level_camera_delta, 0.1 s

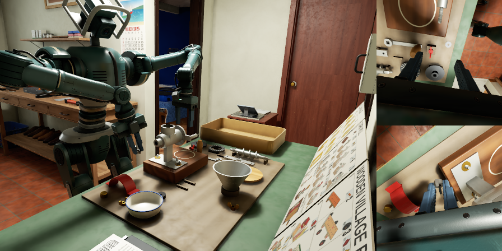R -177 336 865, 26 96 10, 76 -26 60, 15. L -10 287 1076, 0 100 1, -77 0 64, 62. Base. Camera 450, 1 27 96, 100 -3 0

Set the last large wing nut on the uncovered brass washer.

R513498520489470492494 L500499500500500500501 B500500500
